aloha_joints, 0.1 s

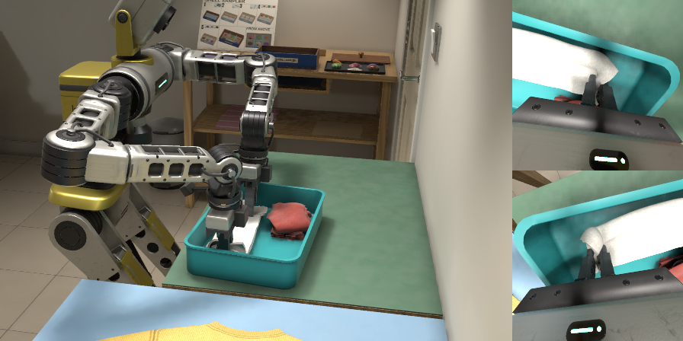R joints 80 88 -91 121 90 -76 39, 330 -352 827, 1 13 -99, 12 98 13, 10. L joints 91 -8 -102 84 94 -71 83, 355 -144 828, -2 -12 -99, 12 98 -12, 9. Torso joints 336. Base. Camera 509 -1490 1473, -10 92 -37, 99 11 2
[1.597, -0.131, -1.780, 1.462, 1.636, -1.238, 1.456, 0.08, 1.391, 1.535, -1.590, 2.111, 1.565, -1.322, 0.681, 0.09, 0.336, 0.000, 0.000, 0.000]

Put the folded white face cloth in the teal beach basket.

[1.597, -0.113, -1.782, 1.481, 1.632, -1.237, 1.458, 0.22, 1.389, 1.543, -1.589, 2.104, 1.562, -1.325, 0.673, 0.22, 0.336, 0.000, 0.000, 0.000]
